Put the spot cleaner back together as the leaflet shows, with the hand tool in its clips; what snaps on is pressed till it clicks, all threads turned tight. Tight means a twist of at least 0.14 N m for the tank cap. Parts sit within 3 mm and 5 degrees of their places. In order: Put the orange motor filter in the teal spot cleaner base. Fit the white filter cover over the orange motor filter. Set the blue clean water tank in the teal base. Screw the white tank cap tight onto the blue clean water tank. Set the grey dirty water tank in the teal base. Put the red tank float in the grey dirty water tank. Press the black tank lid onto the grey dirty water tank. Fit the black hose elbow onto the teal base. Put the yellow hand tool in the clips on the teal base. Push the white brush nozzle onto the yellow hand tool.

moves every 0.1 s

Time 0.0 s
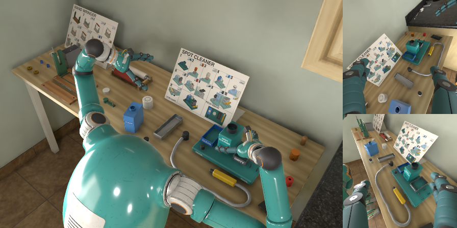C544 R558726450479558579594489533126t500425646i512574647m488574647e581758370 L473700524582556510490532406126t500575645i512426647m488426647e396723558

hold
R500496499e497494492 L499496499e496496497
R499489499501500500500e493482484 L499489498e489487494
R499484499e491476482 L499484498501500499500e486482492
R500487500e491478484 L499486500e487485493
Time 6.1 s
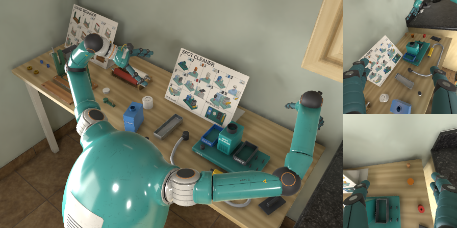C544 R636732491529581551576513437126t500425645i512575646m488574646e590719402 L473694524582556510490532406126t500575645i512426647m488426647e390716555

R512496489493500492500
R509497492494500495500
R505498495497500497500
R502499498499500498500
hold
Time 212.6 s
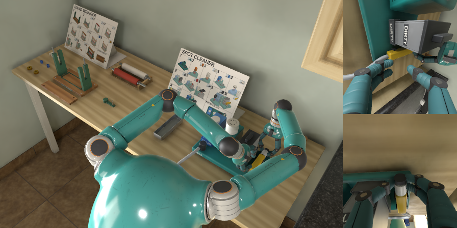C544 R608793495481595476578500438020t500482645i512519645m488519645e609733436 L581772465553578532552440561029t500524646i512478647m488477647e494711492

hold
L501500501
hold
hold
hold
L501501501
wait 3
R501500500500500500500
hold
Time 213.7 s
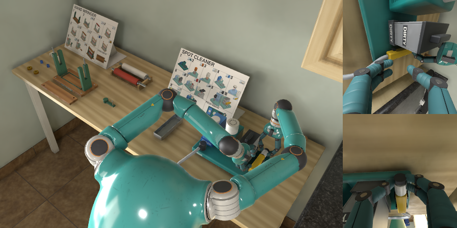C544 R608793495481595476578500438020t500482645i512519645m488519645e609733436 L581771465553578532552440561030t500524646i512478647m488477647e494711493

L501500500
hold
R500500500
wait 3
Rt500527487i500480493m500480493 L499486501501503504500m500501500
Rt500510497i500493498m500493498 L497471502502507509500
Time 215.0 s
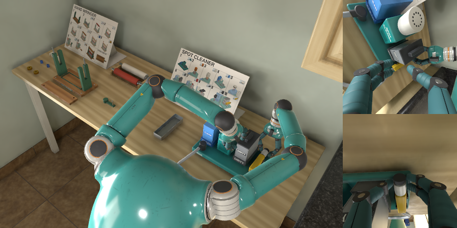C544 R608793495481595476578500438027t500478645i512522646m488523646e609733435 L567753475538586533580451535029t500524646i512477647m488478646e484697497

R500499500m500501500 L457493527510511511500
R502496501t500498500 L456495527510511511500
R504491501t500498500i500501500m500500501 L456495527510511512500
R505484500t500498501m500501501 L457495527510511512500e465489513
R507478499i500502501 L457495527510511511500e463489511
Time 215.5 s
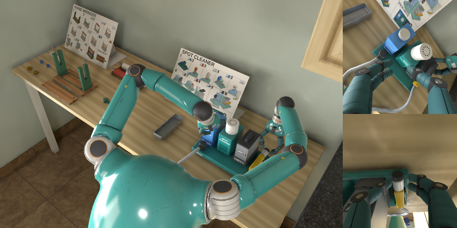C544 R610787495481595476578500438033t500474645i512524646m488525647e609731436 L540749492528585544594466504029t500524646i512477647m488478646e465691507

R507476498m500501500 L456495527510511511500e461491510
R507476497501500500500t500499500 L456496527510510511500
R504474498503500498500 L457495527510510510500
R501471497506500495500 L456495527510511511500
R499465493509500493500 L457496526509510511500
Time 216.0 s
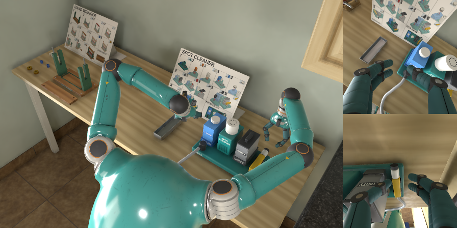C544 R613772494486598483578500438035t500473646i512526647m488525647e611724432 L516746507523580555597487479029t500524646i512477647m488478646e442688512

R499459488511501491500 L460496524509509510500
R499459480512501491500 L467496520508508508500e463498498
R498463473512500491500 L476497515506506506500
R498471466513500490500 L488499508503503504500
R498483463514500489500
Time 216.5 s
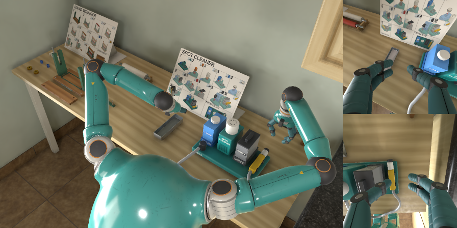C544 R612753480506599508578500437035t500473645i512526647m488525647e617713407 L502745516521577561595500467029t500524646i512477647m488478646e424689512

R499504470514501489500
R499522481513501490500
R499528490510500492500 L500500500
R499524497507499495500
R499514499
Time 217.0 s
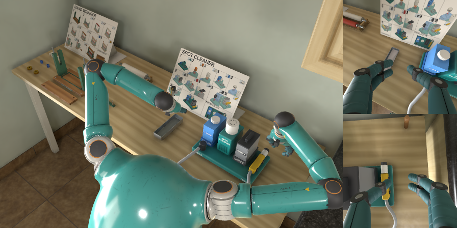C544 R612762473521594526577500437035t500473645i512526647m488525647e618711386 L502745515520577561595500468029t500524646i512477647m488478646e425689512

R500504500501500499500
R500501500
hold
R500500500
hold
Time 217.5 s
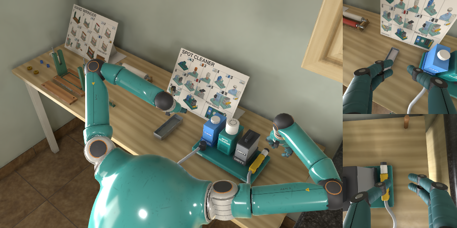C544 R612763473522594527577500437035t500473645i512526647m488525647e618712385 L502745515520577561595500468029t500524646i512477647m488478646e425688512

hold
hold
hold
hold
hold
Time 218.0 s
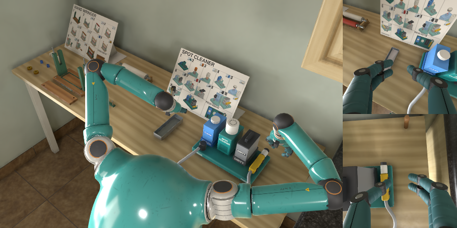C544 R612763473522594527577500437035t500473645i512526647m488525647e618712385 L502745515520577561595500468029t500524646i512477647m488478646e425688512

done
